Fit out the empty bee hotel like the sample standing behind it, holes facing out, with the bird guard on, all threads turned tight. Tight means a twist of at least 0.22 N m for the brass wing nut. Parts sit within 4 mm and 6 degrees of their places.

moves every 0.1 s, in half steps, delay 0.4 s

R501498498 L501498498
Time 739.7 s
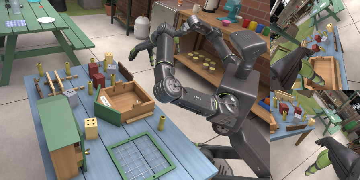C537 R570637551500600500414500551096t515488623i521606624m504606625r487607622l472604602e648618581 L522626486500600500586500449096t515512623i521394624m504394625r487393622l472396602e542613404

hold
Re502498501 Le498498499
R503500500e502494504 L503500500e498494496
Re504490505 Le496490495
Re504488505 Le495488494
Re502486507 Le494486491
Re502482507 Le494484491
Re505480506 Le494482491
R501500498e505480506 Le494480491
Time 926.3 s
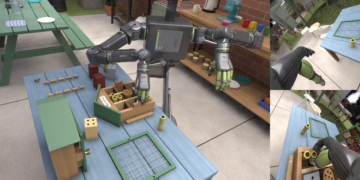C537 R526666458502600504498504400032t515524625i522571624m503572624r490540567l478539560e455634506 L606627448500600500498500600096t515512623i521394624m504394625r487393622l472396602e673596509

R380498539499524502500t500501499
R381498538499526502500
R381498538499526502500
R380498539499526502500
R380496539499524502500
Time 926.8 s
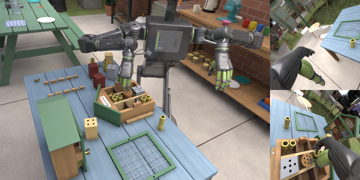C537 R503657465502600503482503402031t515523625i523569625m505570625r490540567l478539560e438625526 L606626448500600500498500600096t515512623i521394624m504394625r487393622l472396602e673596509

R380496539500524503500
R381496538499526502500e509456594
R381498538499526502500
R381498538499526502500
R381498541500526503500
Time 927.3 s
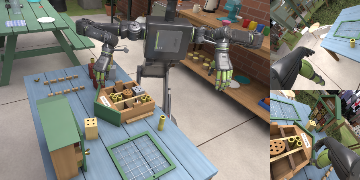C537 R467657477502600501457502410031t515524624i523569625m506570625r490540567l478539560e429611559 L606626448500600500498500600096t515512623i521394624m504394625r487393622l472396602e673596509

R385496539500524503500
R400496532499520502500
R421498525499518502500
R451498515499512502500
R478498509
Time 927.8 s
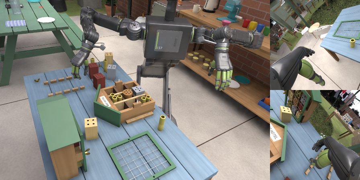C537 R435656487501600501437501422031t515524624i523569625m506570625r490540567l478539560e433601581 L606626448500600500498500600096t515512623i521394624m504394625r487393622l472396602e673596509

hold
hold
hold
hold
hold
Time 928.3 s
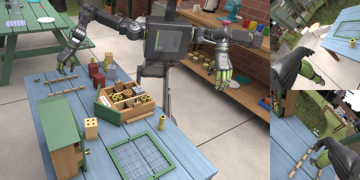C537 R416656493500600500428500431031t515524624i523569625m506570625r490540567l478539560e435598586 L606626448500600500498500600096t515512623i521394624m504394625r487393622l472396602e673596509

R506496499
Re498508496
hold
R502498501
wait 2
B502504495
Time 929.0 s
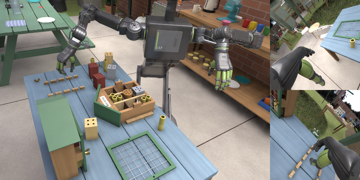C537 R417656492500600500428500431031t515524624i523569625m506570625r490540567l478539560e435599586 L606626448500600500498500600096t515512623i521394624m504394625r487393622l472396602e673596509

B506511486
B512519476
B517527467
B521534459
B525540451
B529545443
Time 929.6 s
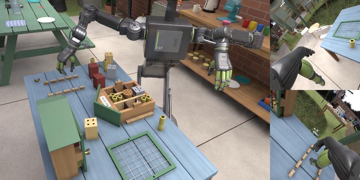C537 R417657495500600500426500432031t515524624i523569625m506570625r490540567l478539560e437599587 L605626447500600500499500600096t515512623i521394624m504394625r487393622l472396602e674596506

B532549437
B535553433
B537556429
B539558426
B539559425
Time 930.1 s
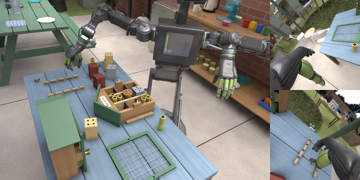C537 R425656507500600500416500445031t515524624i523569625m506570625r490540567l478539560e460599595 L604626430500600500516500599096t515512623i521394624m504394625r487393622l472396602e680596477

B539558426
B538557427
B536554430
B534551435
B531547441
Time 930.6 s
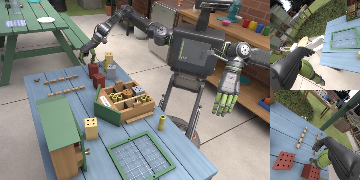C537 R442656525500600500405500469031t515524624i523569625m506570625r490540567l478539560e499599601 L594626403500600500541500591096t515512623i521394624m504394625r487393622l472396602e680596428

B527542447
B523536454
B518530462
B514523472
B509515481
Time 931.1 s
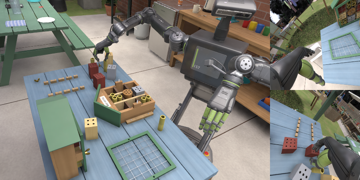C537 R462656536500600500400500494031t515524624i523569625m506570625r490540567l478539560e536599596 L578626380500600500563500578096t515512623i521394624m504394625r487393622l472396602e667596383

B504507491
hold
hold
hold
hold
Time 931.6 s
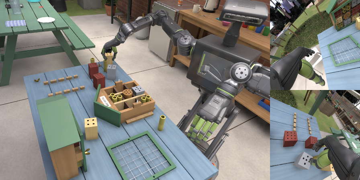C537 R473656540500600500400500507031t515524624i523569625m506570625r490540567l478539560e554599590 L568627370500600500572500569096t515512623i521394624m504394625r487393622l472396602e657596362

hold
hold
hold
hold
hold
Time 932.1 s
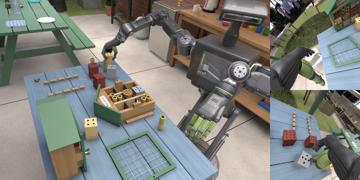C537 R473656541500600500400500508031t515524624i523569625m506570625r490540567l478539560e554599590 L567626371500600500573500569096t515512623i521394624m504394625r487393622l472396602e656596362

R512512494500498500500t500497500i500503500m500503500
R521526489500496500500t500485500i500515500m500514500
R519532492t500481500i500520500m500519500
R508528496
R503518500
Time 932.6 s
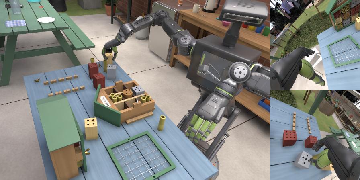C537 R473656541500600500400500508031t515524624i523569625m506570625r490540567l478539560e554599590 L567626371500600500573500569096t515512623i521394624m504394625r487393622l472396602e656596362

R501508498t500497500
hold
hold
R503498500
hold
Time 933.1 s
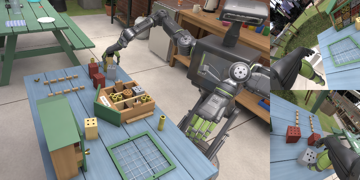C537 R476664540500600500400500506068t515505624i524589625m506589625r490540567l478539560e555599590 L567626371500600500573500569096t515512623i521394624m504394625r487393622l472396602e657596362

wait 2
R504518498t500504500i500499500m500498500r500500499
R507538498t500512500i500495500m500495500r500500498l501500498
R507544498t500505500i500498500m500498500r500500499l500500499
R503536500t500499500i500499500
R501522498r500500501l500500501
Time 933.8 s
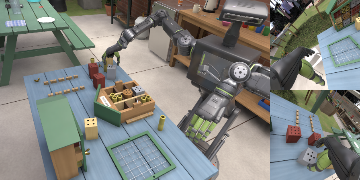C537 R476665540500600500400500506070t515504624i524589625m506589625r490540567l478539560e554599590 L567626371500600500573500569096t515512623i521394624m504394625r487393622l472396602e656596362

hold
hold
hold
hold
hold
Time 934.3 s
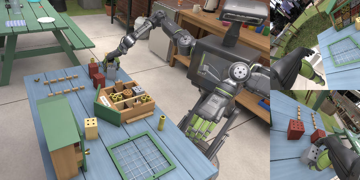C537 R476674539500600500400500506064t515508624i524587625m506587625r490540566l478539559e552600589 L567626371500600500573500569096t515512623i521394624m504394625r487393622l472396602e656596362

R502498501
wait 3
Rt502513500i497492500m498492500
hold
hold
Rt502511500i500496500m499496500
Rt502515499i500494499m499494499
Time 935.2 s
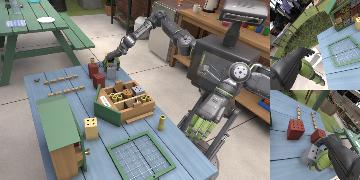C537 R476674540500600500400500506064t515507624i524587625m506587625r490540566l479539560e552600589 L567626371500600500573500569096t515512623i521394624m504394625r487393622l472396602e657596362

Ri500491499m499492499
Ri500489499m499489499
Ri500486499m500487498
Ri500485498m501486497
hold
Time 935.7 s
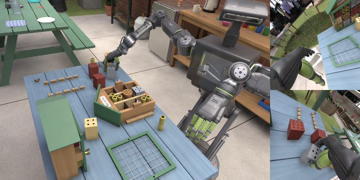C537 R476674540500600500400500506051t517516625i521582625m504582626r490540566l479539560e552600589 L567626371500600500573500569096t515512623i521394624m504394625r487393622l472396602e656596362

hold
R503490500
R503478500
R501456498
R502432497
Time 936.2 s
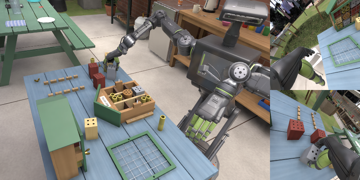C537 R476674539500600500400500506051t518512625i521578625m504578625r490540566l479539560e552600589 L567626371500600500573500569096t515512623i521394624m504394625r487393622l472396602e657596362

R503400492500498500500e516494505
R505380481500496500500e509500504
R505384454500488500500e485508496
R507404425500480500500
R510438397500474500500
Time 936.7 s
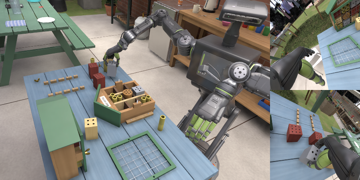C537 R476664539500600500400500506051t518511625i521577625m504577625r490540566l479539560e554598590 L567626371500600500573500569096t515512623i521394624m504394625r487393622l472396602e657596362

R511468380500470500500
R510488372500468500500
R510494372500468500500
R511496373500466500500
R513498377500468500500
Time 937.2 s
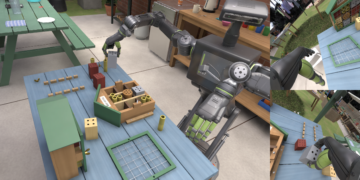C537 R478641521500600500401500490051t518511625i521577625m504577625r490540566l479539560e548601587 L567626371500600500573500569096t515512623i521394624m504394625r487393622l472396602e657596362

R512502391499472502500
R511506413499478502500
R506508442500484500500
R505510466500490500500
R505510484
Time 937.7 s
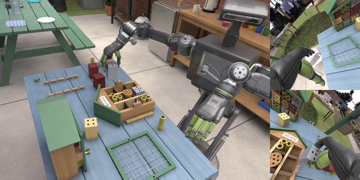C537 R480641487500600501408501461051t518511625i521577625m504577625r490540566l479539560e524616569 L567626371500600500573500569096t515512623i521394624m504394625r487393622l472396602e657596362

R504508491
R502502497
R503500500
hold
hold
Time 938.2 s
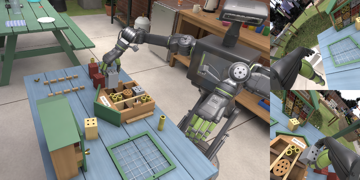C537 R481645475500600501413501451051t518511625i521577625m504577625r490540566l479539560e517622558 L567626371500600500573500569096t515512623i521394624m504394625r487393622l472396602e657596362

R503496500
hold
hold
hold
hold
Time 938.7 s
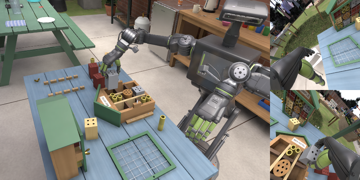C537 R481646475500600501413500451051t518511625i521577625m504577625r490540566l479539560e517622558 L567626371500600500573500569096t515512623i521394624m504394625r487393622l472396602e657596362

R499504502501492498500
R493516502502488497500
R495528504502492497500
R500534500
R503532500
R504526501500500500500
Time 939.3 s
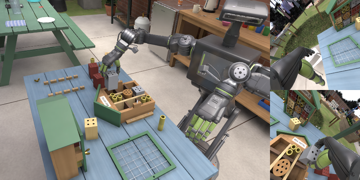C537 R480647475501600501415501448051t518511625i521577625m504577625r490540566l479539560e517622558 L567626371500600500573500569096t515512623i521394624m504394625r487393622l472396602e657596362

R504512501
hold
hold
R503514500
R501536498502500501500
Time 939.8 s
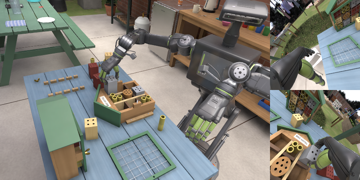C537 R479656476502600502416503446051t518511625i521577625m504577625r490540566l479539560e518623560 L567626371500600500573500569096t515512623i521394624m504394625r487393622l472396602e657596362

R501550498503500500500
R504552498
R503546500e502502501
R503536500
R503516500
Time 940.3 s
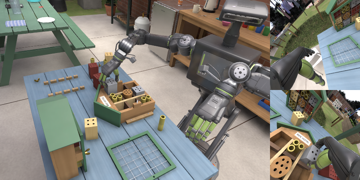C537 R479662475502600503416503446051t518511625i521577625m504576625r490540566l479539560e519624560 L567626371500600500573500569096t515512623i521394624m504394625r487393622l472396602e657596362

hold
Ri500505501m500507500
Ri500507501m501510500
R504508501t500514499i500505501m500508501
R503508502t500503500i500499500m500498500
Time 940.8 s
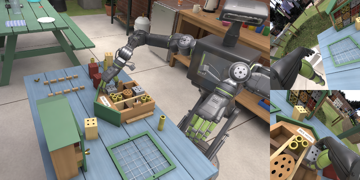C537 R479671475502600503416503446051t518510625i521576625m504576625r490540566l479539560e519625561 L567626371500600500573500569096t515512623i521394624m504394625r487393622l472396602e657596362

R503504502t500495500m499493500
R503484502t500494500i500498499m499494500
R500462510
R480456540500498500500
R460468573499496502500t500501500
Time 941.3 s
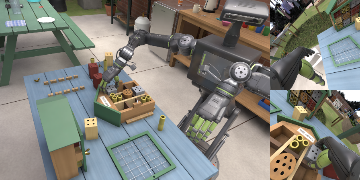C537 R480671476501600502416502446053t518513625i521581625m504582625r490540566l479539560e520625562 L567626371500600500573500569096t515512623i521394624m504394625r487393622l472396602e656596362

R446484595498496503500t499503500i501503501m501505500
R442494599496496502500t498502499i502504501m502506500
R443498595497494500500
R448496586499494502500t498500499i502502500m502502500
R463496562
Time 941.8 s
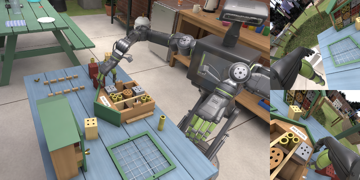C537 R474664486501600502417503444055t518508625i521579624m503578625r490540566l479539560e523620567 L567626371500600500573500569096t515512623i521394624m504394625r487393622l472396602e657596362

R477496540499498502500
R490498520
R497498510
hold
hold
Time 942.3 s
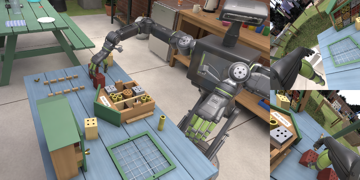C537 R460664507501600501419501441058t515510624i523583625m506583625r490540566l479539560e531610576 L567626371500600500573500569096t515512623i521394624m504394625r487393622l472396602e657596362

R503498500
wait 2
R504518501499500502500t500497500i500503500m500503500
R506538502
R504542501t500497500
R503534500
R503520500
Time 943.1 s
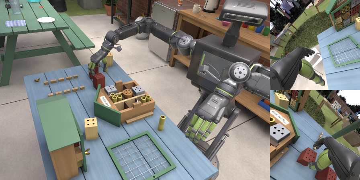C537 R459664510501600500419501441058t515510624i524584625m506583625r490540566l479539560e532609577 L567626371500600500573500569096t515512623i521394624m504394625r487393622l472396602e657596362

R503506500
hold
R503498500
hold
hold
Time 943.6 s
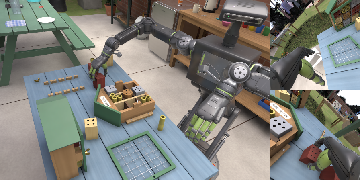C537 R460673510500600500419500441064t515507624i524586625m506586625r490540566l479539560e531609577 L567626371500600500573500569096t515512623i521394624m504394625r487393622l472396602e657596362

Rt502512500i497497500m498497500
hold
Ri498497500
Rt501508500
Rt501510499i500498500m499498500
Rt501511499i500496500m499497500
Ri500495500m499495500
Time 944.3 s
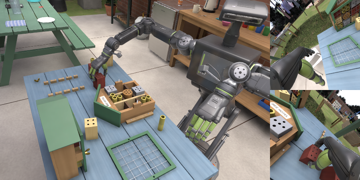C537 R459674510500600500419500441055t516514625i521584625m505584625r490540566l479539560e531610577 L567626371500600500573500569096t515512623i521394624m504394625r487393622l472396602e657596362

Ri500493500m500494500
Ri500491500m501493499
Ri500490500m501493499
hold
hold
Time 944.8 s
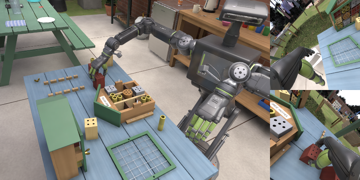C537 R459674510500600500419500441052t518518625i521585625m503584626r490540566l479539560e531610577 L567626371500600500573500569096t515512623i521394624m504394625r487393622l472396602e657596362

R504468501
R504436501
R505400496
R509380492
R521376473499502502500
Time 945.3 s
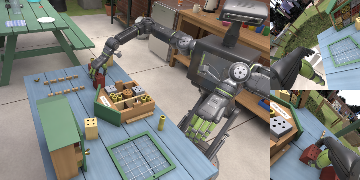C537 R459674510500600500419500441051t518516625i521583626m504583626r490540566l479539560e531610576 L567626371500600500573500569096t515512623i521394624m504394625r487393622l472396602e657596362

R532390451500504500500
R551430426501506498500
R570468410500508500500
R593490417502510501500
R607496438500510500500
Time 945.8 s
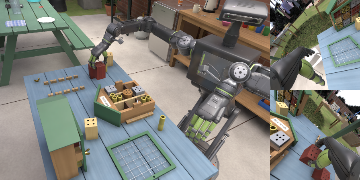C537 R461649507499600499419499441051t518516625i521582626m504582626r490540566l479539560e532608577 L567626371500600500573500569096t515512623i521394624m504394625r487393622l472396602e657596362

R605502461500508500500
R589506479500506500500
R564512488501504498500
R538516493
R518514496
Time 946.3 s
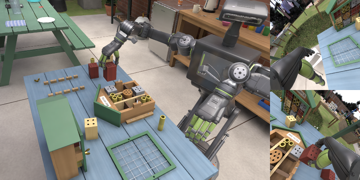C537 R481640487499600500415499448051t518516625i521582626m504582626r490540566l479539560e525616570 L567627371500600500573500569096t515512623i521394624m504394625r487393622l472396602e657596362

R508510499
R506504499
R504502501
hold
hold
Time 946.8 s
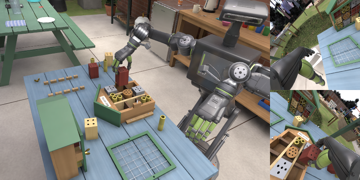C537 R495644484499600501413499451051t518516625i521582626m504582626r490540566l479539560e525616570 L567626371500600500573500569096t515512623i521394624m504394625r487393622l472396602e656596362

R503498500
hold
hold
hold
hold
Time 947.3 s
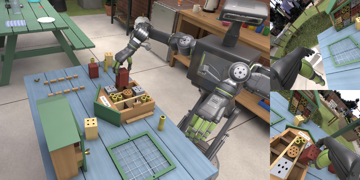C537 R496645484499600501413500451051t518516625i521582626m504582626r490540566l479539560e525616570 L567626371500600500573500569096t515512623i521394624m504394625r487393622l472396602e657596362

R503508500500498500500
R503520500500494503500
R503528502500494503500
R502530504
R502528504
R502524501
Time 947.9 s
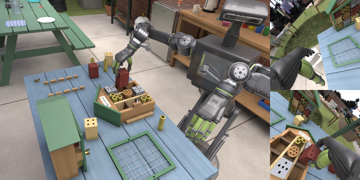C537 R496647484499600501413500450051t518516625i521582626m504582626r490540566l479539560e525615570 L567626371500600500573500569096t515512623i521394624m504394625r487393622l472396602e657596362

R503512500
hold
hold
R503512500502500501500
R502530501
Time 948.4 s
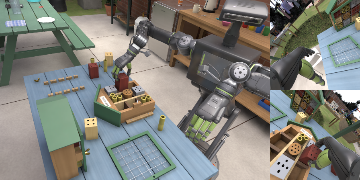C537 R496654485498600501415499448051t518516625i521582626m504582626r490540566l479539560e528613573 L567626371500600500573500569096t515512623i521394624m504394625r487393622l472396602e657596362

R503544500
R502546501
R503542500
R502530501502500501500
R504514501
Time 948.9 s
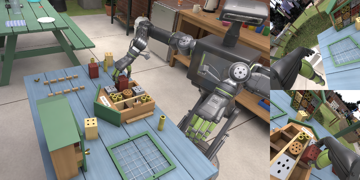C537 R496659484498600502415499448051t518516625i521582626m504582626r490540566l479539560e528614573 L567626371500600500573500569096t515512623i521394624m504394625r487393622l472396602e657596362

R503508500i500503499m500505500
Ri500505499m500507501
R500504500i500505499m500509501
Rt500508499m500507501
Rt500501500i500498500m500501500
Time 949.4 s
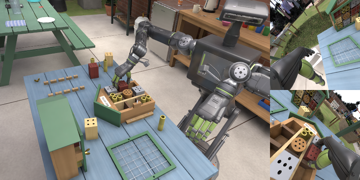C537 R496668485497600502415498448051t518514625i521581626m504580625r490540566l479539560e527614573 L567626371500600500573500569096t515512623i521394624m504394625r487393622l472396602e656596362

R494504498t500497500m500499499
Rt500495500i500500501m500502500
Ri500499500m500503500
Ri500499500
Rm500505501
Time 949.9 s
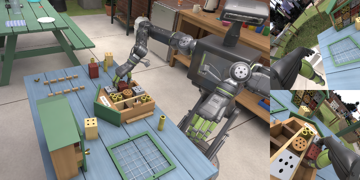C537 R497669485497600502415498448053t519517625i521586625m504583625r490540566l479539560e528614573 L568626371500600500573500569096t515512623i521394624m504394625r487393622l472396602e656596362

R498504499m500506501
R498500496m500507501
R494482491m500508501
R488464476500502497500m500509501
R472468438500508497500m500508501e451560433
